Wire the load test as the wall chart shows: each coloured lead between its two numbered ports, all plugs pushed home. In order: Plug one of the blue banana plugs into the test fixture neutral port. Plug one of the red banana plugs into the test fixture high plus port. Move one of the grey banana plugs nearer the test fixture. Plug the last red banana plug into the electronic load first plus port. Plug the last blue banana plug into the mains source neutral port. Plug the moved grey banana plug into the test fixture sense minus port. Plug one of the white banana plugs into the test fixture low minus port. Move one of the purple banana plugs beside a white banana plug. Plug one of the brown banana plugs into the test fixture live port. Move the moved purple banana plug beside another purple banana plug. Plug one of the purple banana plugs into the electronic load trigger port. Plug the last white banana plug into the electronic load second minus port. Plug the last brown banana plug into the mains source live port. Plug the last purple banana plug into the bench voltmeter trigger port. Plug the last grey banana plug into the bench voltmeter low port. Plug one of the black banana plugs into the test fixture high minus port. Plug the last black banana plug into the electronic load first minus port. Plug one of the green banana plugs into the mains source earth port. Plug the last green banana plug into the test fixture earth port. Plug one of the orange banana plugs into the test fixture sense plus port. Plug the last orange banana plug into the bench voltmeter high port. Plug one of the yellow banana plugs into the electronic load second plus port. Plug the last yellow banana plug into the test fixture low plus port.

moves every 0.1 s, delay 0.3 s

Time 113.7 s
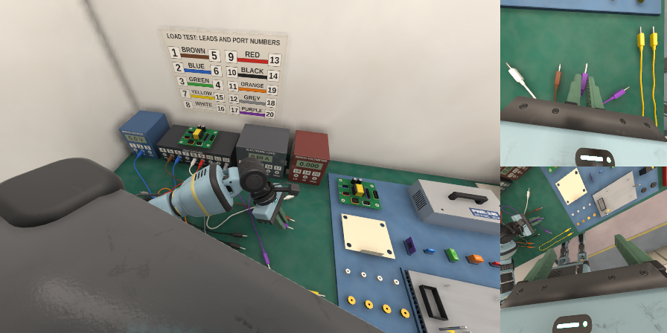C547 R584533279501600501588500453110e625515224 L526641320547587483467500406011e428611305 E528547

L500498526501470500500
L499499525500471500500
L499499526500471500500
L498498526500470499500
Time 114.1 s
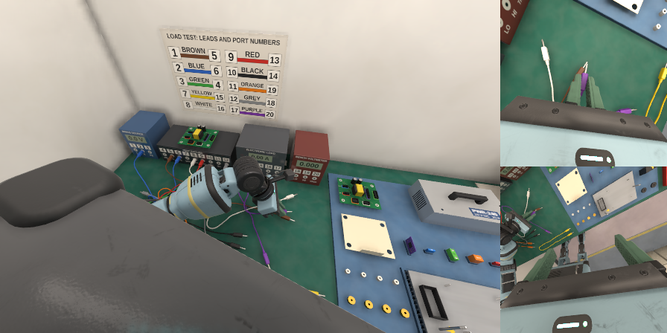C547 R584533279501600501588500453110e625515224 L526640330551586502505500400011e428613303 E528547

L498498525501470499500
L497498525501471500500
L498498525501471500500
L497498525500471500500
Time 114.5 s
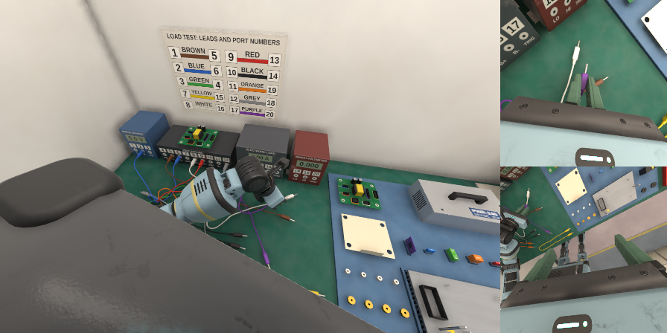C547 R584533279501600501588500453110e625515224 L526639341545586524547499412011e433616299 E528547

L497499525500471500500
L497501524501471500500
L497506522501473500500
L498513518501480500500
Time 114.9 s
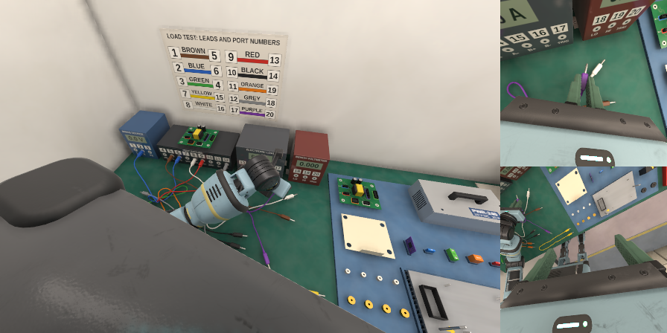C547 R584533279501600501588500453110e625515224 L525639351531586541580500440011e442617297 E528547

L500517513501488500500
L501513508500495500500
L501505505
hold
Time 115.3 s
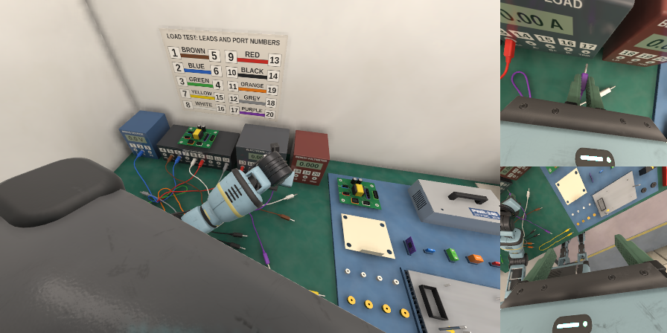C547 R584533279501600501588500453110e625515224 L524641361513586550597500474011e452617297 E528547

L500500500500500500500
hold
hold
L501499503
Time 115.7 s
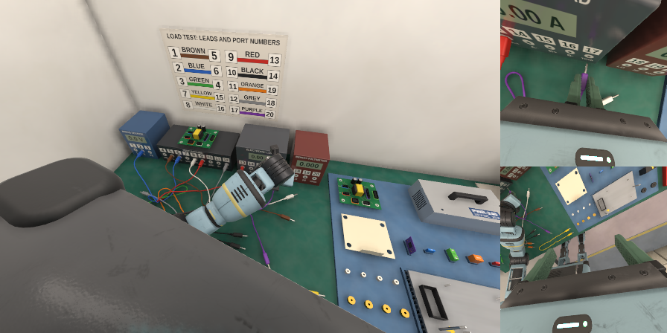C547 R584533279501600501588500453110e625515224 L524645363511586550598500479011e454617297 E528547

L502498505500499500500
L503499507
L502500508
L502500510
L502500510
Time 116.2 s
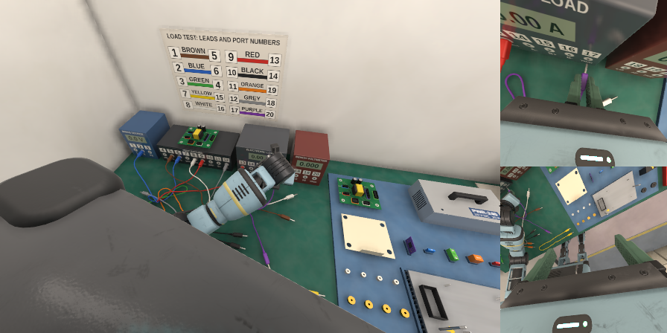C547 R584533279501600501588500453110e625515224 L525644365510586551598500480011e455616298 E528547

L502499508
hold
hold
hold
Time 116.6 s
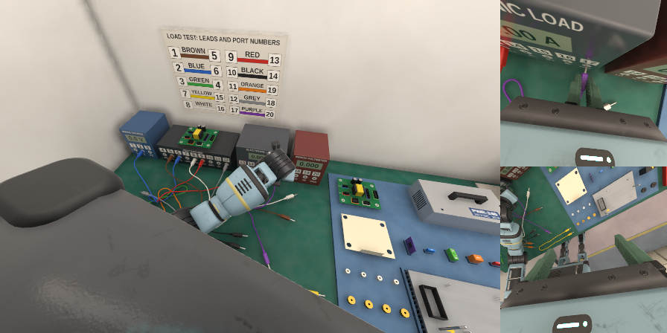C547 R584533279501600501588500453110e625515224 L525645368510586549598500479011e457615299 E528547

L501498505
L501498509
L502498511
L502497511
L502498511
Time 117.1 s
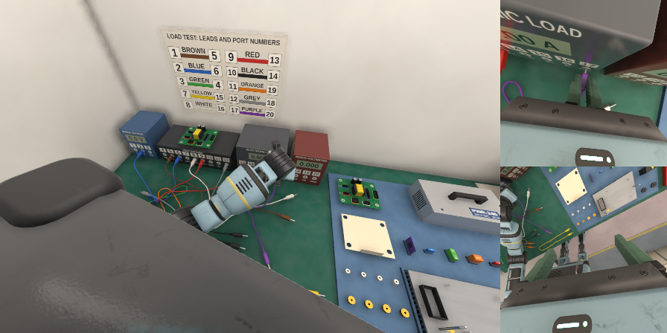C547 R584533279501600501588500453110e625515224 L526645370510586549598500479011e457614300 E528547

L501498509
L500498502
L499498499
L499498498
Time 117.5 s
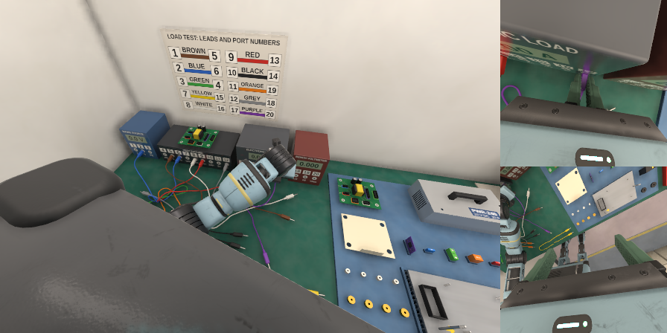C547 R584533279501600501588500453110e625515224 L526645371510587549598500479011e459613301 E528547

hold
hold
L500499499500500500500
hold
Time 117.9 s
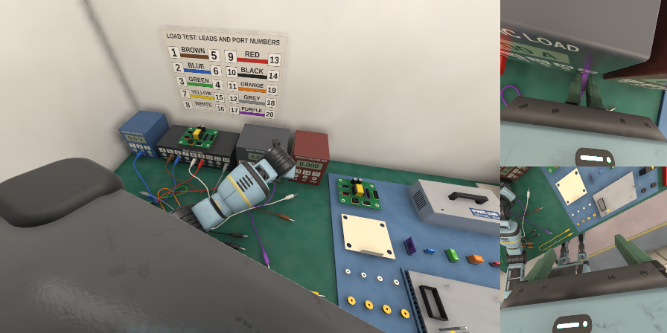C547 R584533279501600501588500453110e625515224 L526645371511586550598500479011e458613300 E528547

hold
hold
L500500500
hold
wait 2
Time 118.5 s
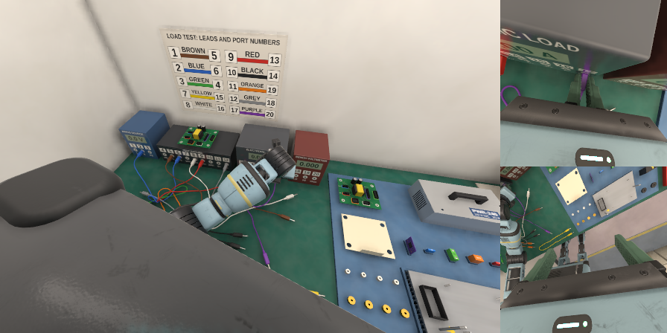C547 R584533279501600501588500453110e625515224 L526645371511586550598500479011e458613300 E528547

L500500500500500500513
hold
hold
hold
hold
